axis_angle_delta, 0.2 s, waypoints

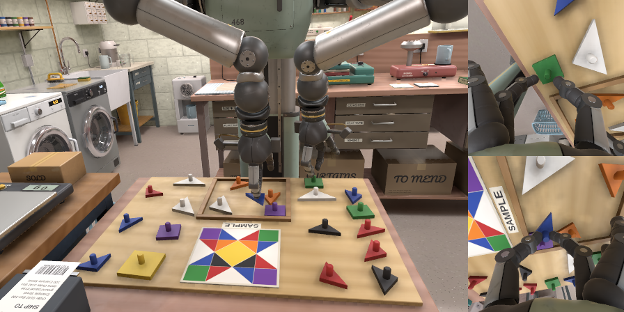R 416 20 871, -10 0 -99, -99 2 10, 8, tips 0 -14 145, 23 95 134, 0 12 147, -23 95 134. L 261 161 860, -10 5 -99, 88 -46 -11, 22, tips 0 21 145, 23 -99 132, 0 -19 147, -23 -99 132. Base. Camera 1147 122 1243, -91 -19 -36, -18 98 -6

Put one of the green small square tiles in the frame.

right position: 0.0 -0.2 -1.2; rotation: -0.03 0.04 1.00 1.5; gripper: 0.0; thumb: 0.0 0.3 -0.2; index: 0.0 0.0 0.0; middle: 0.0 -0.6 -0.2; ring: 0.0 0.0 0.0
left position: 0.0 0.0 -0.6; rotation: -0.92 -0.02 -0.40 0.1; gripper: 2.3; thumb: 0.0 0.0 0.0; index: 0.0 -0.4 -0.4; middle: 0.0 0.0 0.0; ring: 0.0 -0.4 -0.4
base: 0.0 0.0 0.0
